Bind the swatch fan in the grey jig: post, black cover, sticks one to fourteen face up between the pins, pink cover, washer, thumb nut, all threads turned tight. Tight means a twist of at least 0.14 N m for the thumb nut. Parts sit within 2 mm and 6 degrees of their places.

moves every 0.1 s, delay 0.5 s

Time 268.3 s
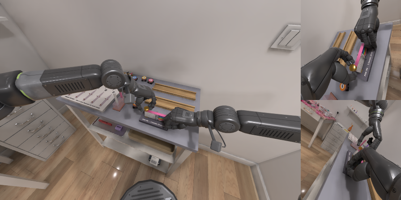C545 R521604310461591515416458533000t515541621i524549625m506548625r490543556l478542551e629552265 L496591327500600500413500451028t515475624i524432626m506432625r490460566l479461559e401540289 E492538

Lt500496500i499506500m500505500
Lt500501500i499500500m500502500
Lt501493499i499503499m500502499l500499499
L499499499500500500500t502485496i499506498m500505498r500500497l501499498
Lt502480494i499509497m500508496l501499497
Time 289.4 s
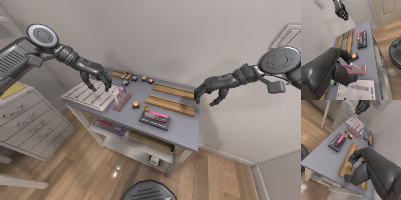C545 R559577323496600501407496537040t515519624i524574625m507575626r490541566l479539559e631547258 L445572340505600500400505494040t515481624i524425626m506426625r490460566l479461559e385550277 E492538

done
